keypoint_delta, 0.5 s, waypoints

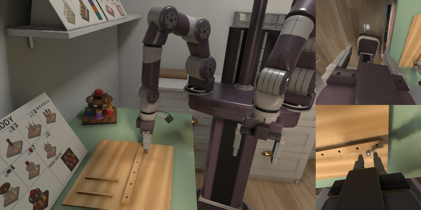R -22 542 821, 0 100 0, 10 0 100, 31. L 297 395 558, 0 100 0, -93 0 36, 94. Base. Camera 1377, 2 41 91, 100 -4 0

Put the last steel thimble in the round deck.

R502531498502501499501501499 L500500500500500500500500500 B500500500
